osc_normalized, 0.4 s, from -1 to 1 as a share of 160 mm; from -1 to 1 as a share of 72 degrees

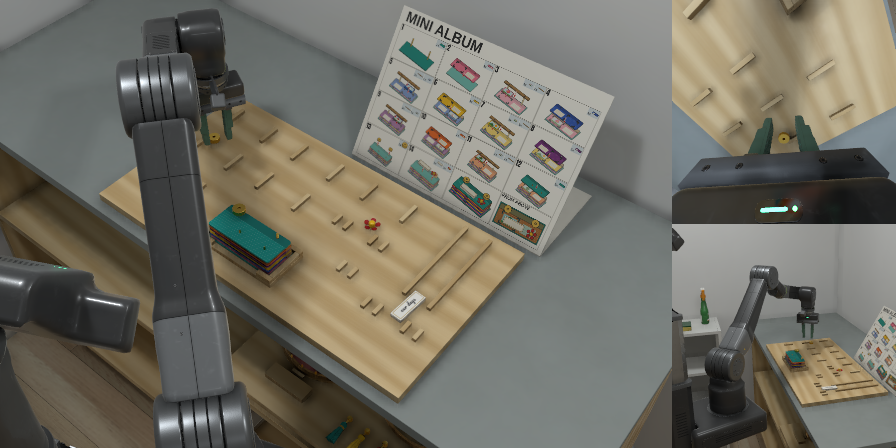R 667 286 87, 0 0 -100, -67 74 0, 31. Camera -380 -340 1145, 63 24 -74, 35 -94 0

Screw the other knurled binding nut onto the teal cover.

[0.254, 0.188, -0.159, 0.004, 0.005, 0.472, 0.43]
